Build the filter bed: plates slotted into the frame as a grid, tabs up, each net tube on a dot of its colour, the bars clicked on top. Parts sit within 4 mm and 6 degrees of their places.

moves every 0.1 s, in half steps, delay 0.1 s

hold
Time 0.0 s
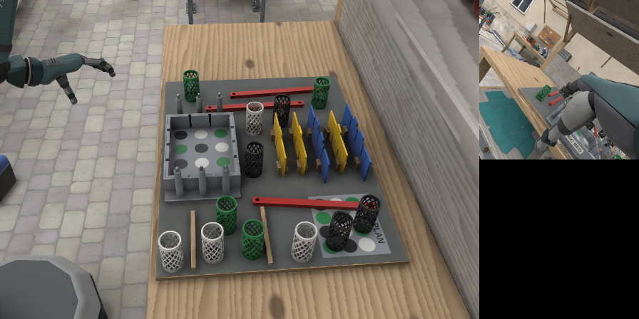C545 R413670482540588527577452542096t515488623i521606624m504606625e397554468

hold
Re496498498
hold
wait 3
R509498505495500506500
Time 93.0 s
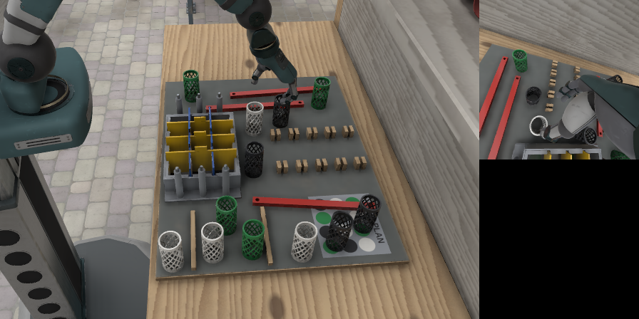C545 R526667479474592530589534471069t515505624i523589626m506589625e444554456

R557504556494466486500
R557504556493468483500
R559504557493468483500
R559504557493468483500
R559504557491468482500
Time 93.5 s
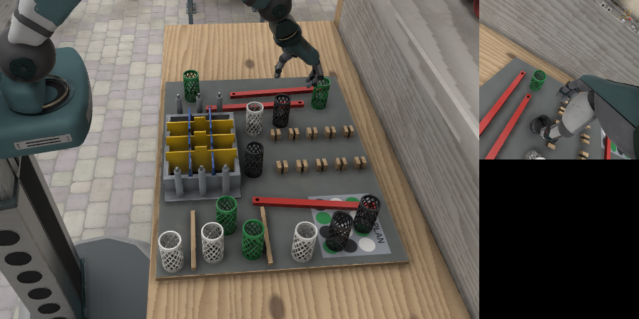C545 R543669493480597516598520499069t515505624i523589626m506589625e453562462

R559504557492468480500
R559504557492470480500
R559510557491470482500
R554524552491472482500
R546536546493478483500
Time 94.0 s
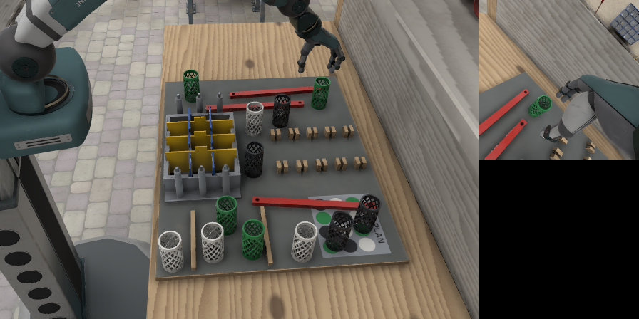C545 R559671507493600503596506526069t515505624i523589626m506589625e461573469

R527542527497488489500
R509536509
R501520503501498498500
hold
R500500500500500500500
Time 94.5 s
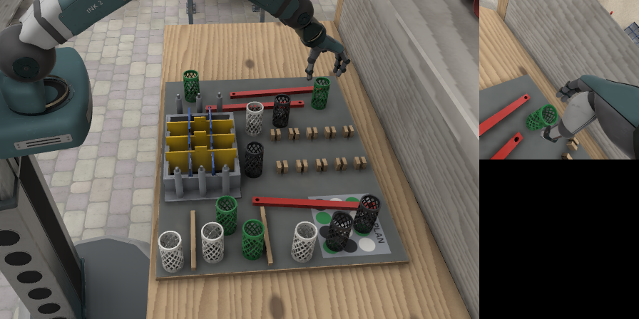C545 R564679512500600500594500534069t515505624i523589626m506589625e467583473

hold
hold
R499514497t500508500i500492500m500492500
R499528497t500512500i500489500m500488500
R501532498i500489500m500488500
R501526498t500511500i500488500m500488500
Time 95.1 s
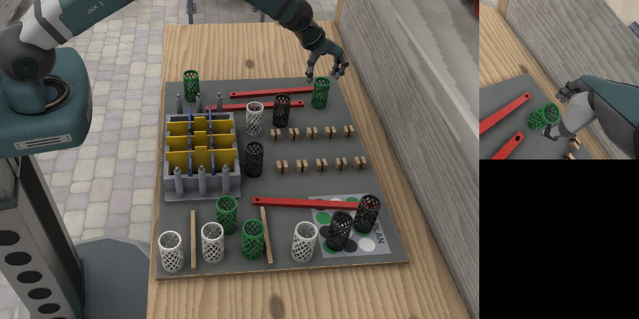C545 R564682512500600500594501534058t515510625i523583626m506583625e467584473

R501516498t500508500i500495500m500495500
R500504500t500502500i500495500m500495500
Rt500499500i500498500m500499500
R500496500t500503499i500496499m500497499
R500478500t500507499i500496499m500497499
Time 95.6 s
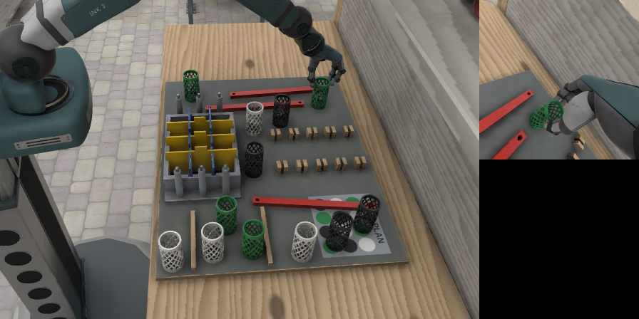C545 R565685512500600500594501534041t515517625i524574626m506573626e468586473

R500454500i500497499
R500426500t501509499i500496499m500496499
R496408498
R484402492i499495500
R468408484
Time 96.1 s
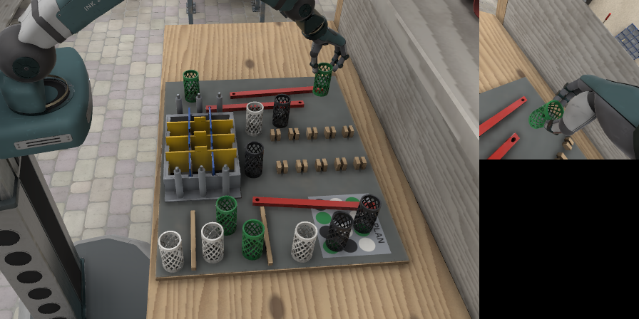C545 R564671512500600500594500534039t515518624i524573625m506572625e464579472

R445428472500502500500
R423454461
R411478455499502502500
R407494453499502502500
R407500453499502502500
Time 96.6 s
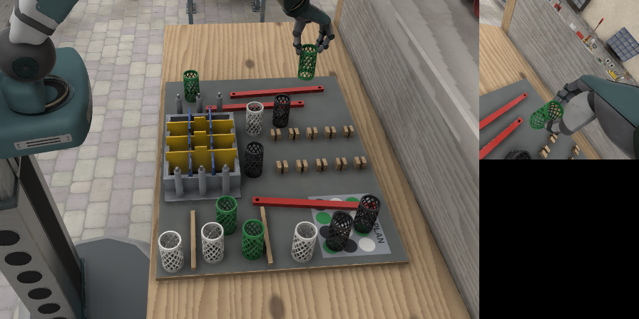C545 R548655504500600500594500533039t515518624i524573626m506572625e449560466

R407502453499502502500
R405502454499504502500
R405500454
R406500452499504502500
R407500453499504502500
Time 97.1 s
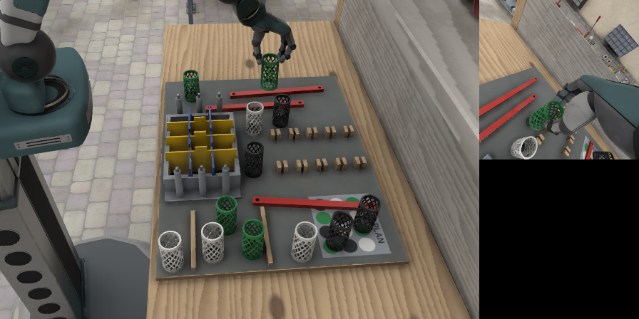C545 R523655492500600500595500531039t515518624i524573626m506572625e430547458

R407500453499504502500
R409504454499504502500
R422522460499504502500
R439540469
R469546482499502502500
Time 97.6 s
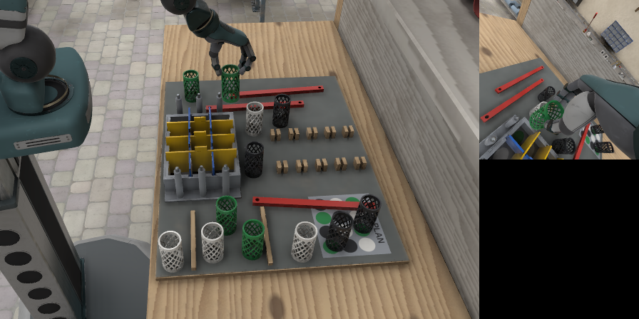C545 R498656480500600500596500527039t515518624i524573626m506572625e412541452

R490542493
R499526497
hold
hold
hold
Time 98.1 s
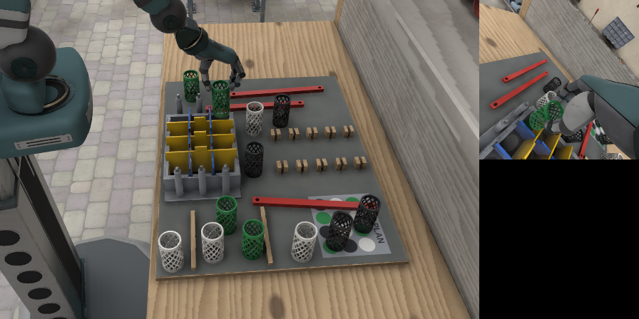C545 R494665478500600500597501526039t515518624i524573626m506572625e415542452

hold
R502502501502502501500
R501504503504504502500
R502506501
R500510500
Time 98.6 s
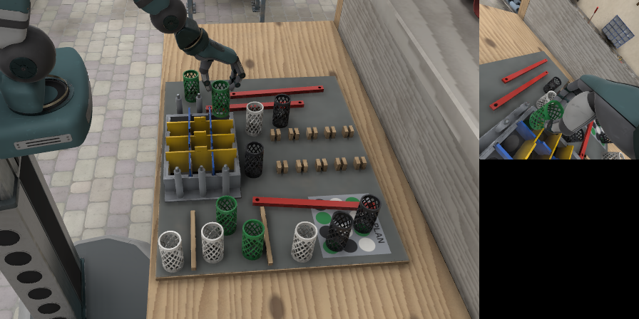C545 R494665478499600501597501525039t515518624i524573626m506572625e416542453

R498510499501502498500
R500506500
R500502500500500500500
hold
hold
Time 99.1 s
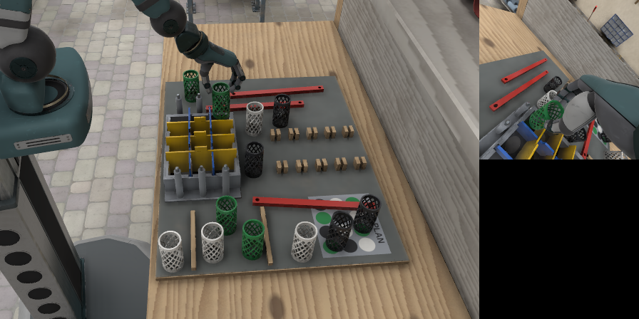C545 R494667478499600502597500524039t515518624i524573626m506572625e418543453

R497512496
R495524493500502500500
R495536493
R497544496
R502546501
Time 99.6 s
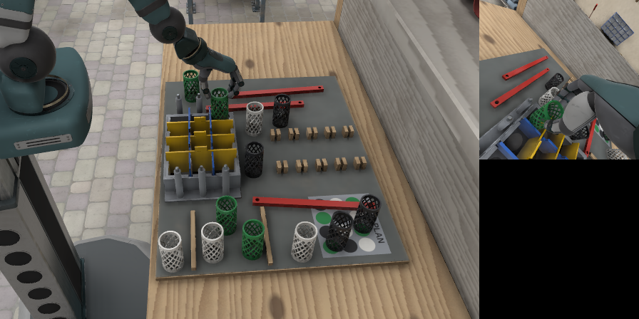C545 R493672477499600502597501523039t515518624i524573626m506572625e422544454

R504544502
R501538503
R501530503
R502516501
hold
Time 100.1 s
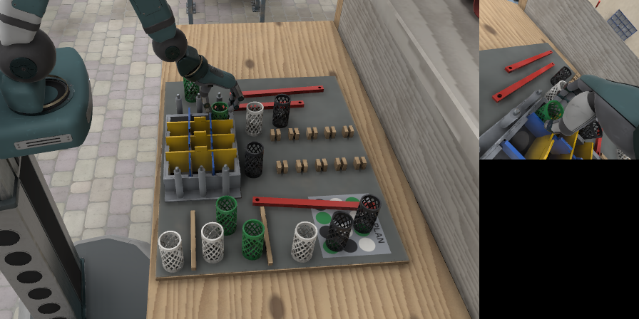C545 R494682477499600502597501523039t515518624i524573626m506572625e434549457

R498500499
hold
Rt501506499i500496499m500498500
R500498500t500502500i500499500m500499500
Rt500499500i500501500m500501500
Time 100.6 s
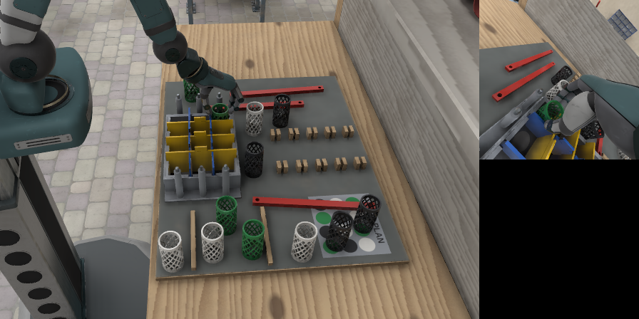C545 R494683477499600502597500523039t515518624i524573626m506572625e434549457

R500496500t500497500i500503500m500503500
R500490500t500495500i500505500m500505500
R503472499t500484500i500517500m500517500
R507454495t500488500i500515500m500515500
R526446475500508500500t500492500i500510500m500511500
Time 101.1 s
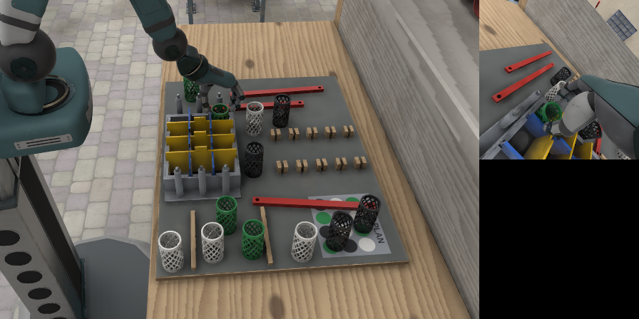C545 R494680477499600502597500523052t515512625i524579626m506579626e431548456

R550448456500514500500i500502499
R568468441500518500500
R576490431500520500500
R581500425500520500500
R581500425498518499500
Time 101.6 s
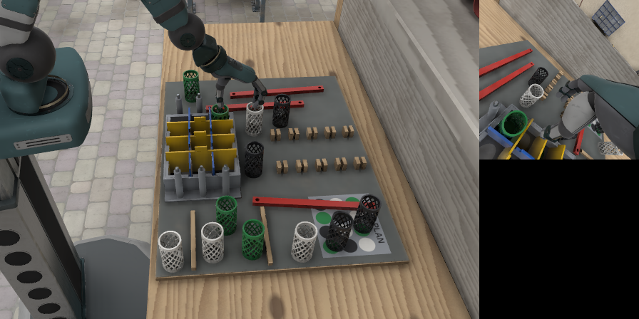C545 R507670466499600502599501510070t515504625i524589625m506589626e428546452

R580500422498518499500
R580500422498516499500
R579500424498516499500
R579500424498514499500
R581500425498514499500
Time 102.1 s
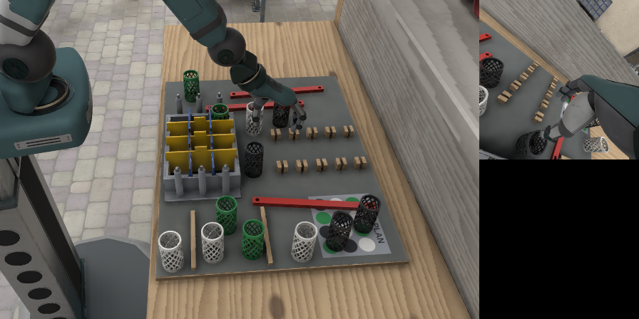C545 R529670446499600501600501495070t515504625i524589625m506589626e441552446

R580502426499512497500
R578502425499512497500
R578500425498510499500
R581500425498510499500
R580500426498510499500
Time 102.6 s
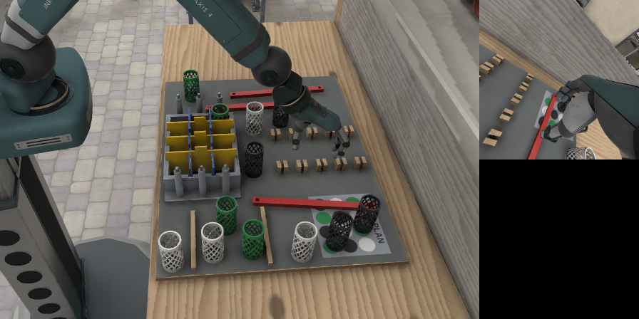C545 R550670427499600501599501483070t515504625i524589625m506589626e454562438

R577500427498508499500
R577502427499508497500
R572516433499508497500
R560530443498506499500
R539538464
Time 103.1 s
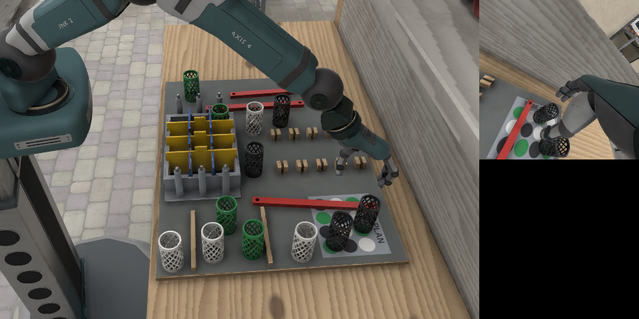C545 R571672408499600500597501475070t515504625i524589625m506589626e466579430

R517538484
R505524496
hold
hold
hold
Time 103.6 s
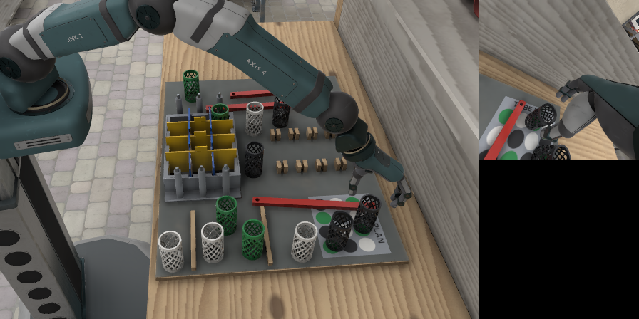C545 R577679403499600500597501474070t515504625i524589625m506589626e471588427

R499514502t500511500i500487500m500488500
R501528503
R502532501t500510500i500488500m500488500
R502526501t500510500
R500514500t500509500i500495500m500494500
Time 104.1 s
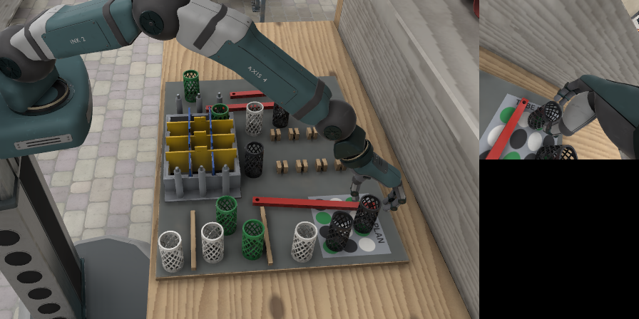C545 R577684403499600500597501474047t515514625i524576625m506577626e472590427

Rt500499500i500499500m500498500
Rt500501499i500496500m500496499
R500496500t501504498i499495499m500496498
R500476500t501506499
R500450500t500508499i499495499m500496499
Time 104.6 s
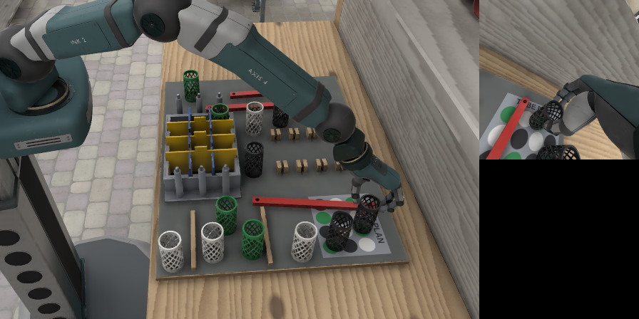C545 R577685403499600500597501474040t515518624i524573625m506572625e473591427

R499422502
R496404503
R483398511
R464408522501498503500
R439432536500496504500t501506500i500496500m500497500
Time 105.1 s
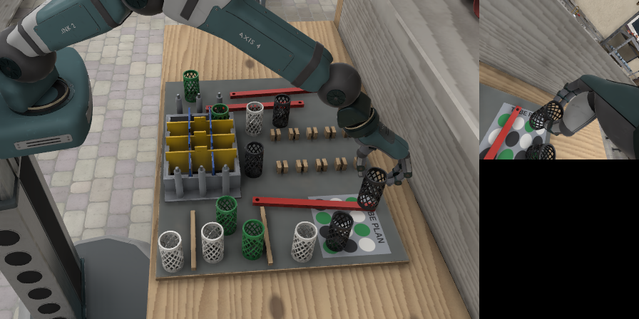C545 R574662405500600500597500475039t515518624i523572625m506572625e467580429

R422462548501494507500
R411484556501494507500t501507499
R407496558501492507500
R407500558501492507500t500509499i500494499m500496499
R407502558501492507500
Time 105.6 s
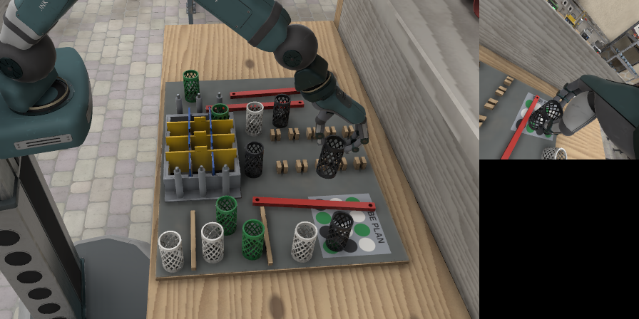C545 R552655418495600500598505480039t515518624i524573626m506571625e451560436

R409502559501490507500
R407500558500490509500
R407500560500490509500
R409502559501490507500
R415510557501488507500
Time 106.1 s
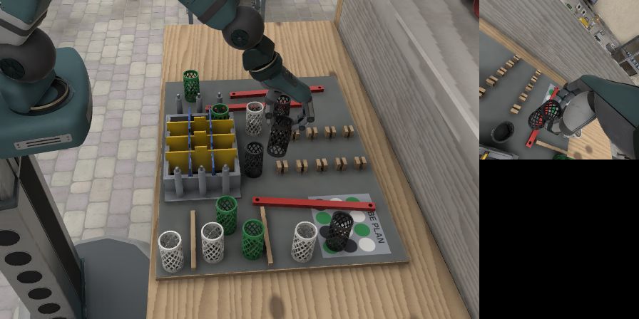C545 R527655433489599499599510489038t514518624i525572626m506570625e434549442

R424518551501488507500
R451530535t502508499i498493499
R477534518501496503500
R494526508t502507499i499494499m500498500
R498510504t501506499i499495499m500499500
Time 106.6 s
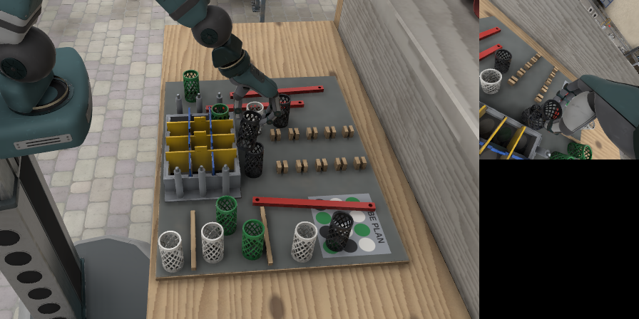C545 R513661442486599498599514496038t515518625i524572626m506570625e426545445

hold
hold
B499500500
B491500500
B476500500
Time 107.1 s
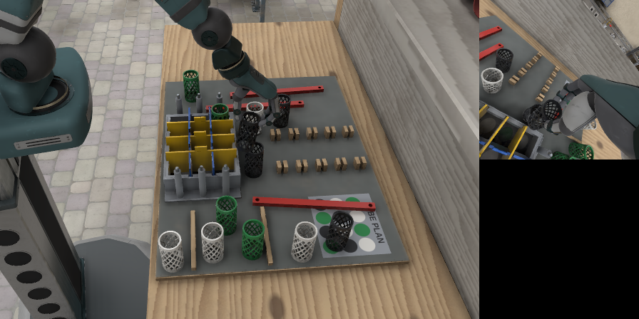C545 R513661443486599499599514496038t515518624i524572626m506570625e427545445

B460500500
B452500500
B451500501
B459500501
B472500500
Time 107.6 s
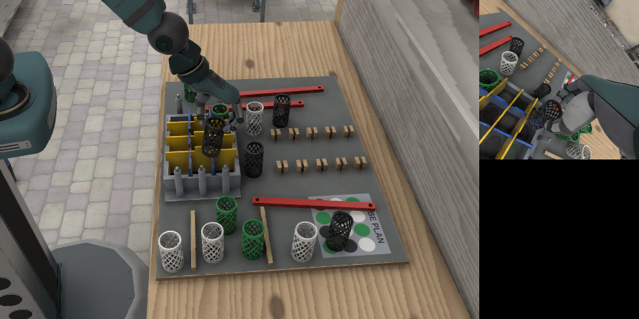C545 R491661437486599499599514496038t515518624i524572626m506570625e408545440

hold
hold
hold
hold
hold
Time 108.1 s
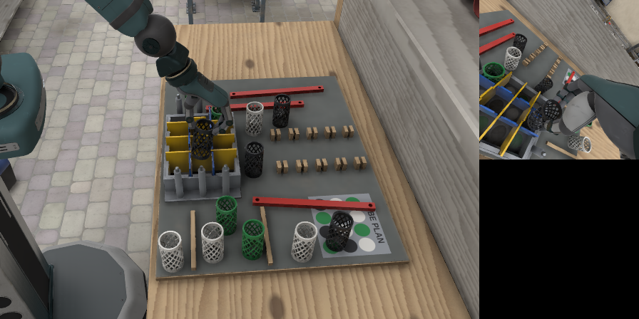C545 R487661436486599499599514496038t515518624i524572626m506570625e401545438

hold
hold
hold
hold
hold
